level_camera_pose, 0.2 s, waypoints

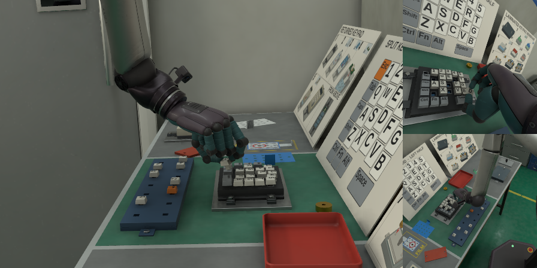R 32 278 884, 29 96 -2, 80 -26 -54, 5, tips 18 33 106, 18 60 108, 6 44 63, -10 42 56, -22 42 51. Base. Camera 341, -1 24 97, 100 5 0
R508570471529596498580474446005t500500500i500500500m500500500r500500500l500500500 B500500500

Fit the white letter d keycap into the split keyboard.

R515570475514599499596487475000t500503498i501496498r500499501l501499501
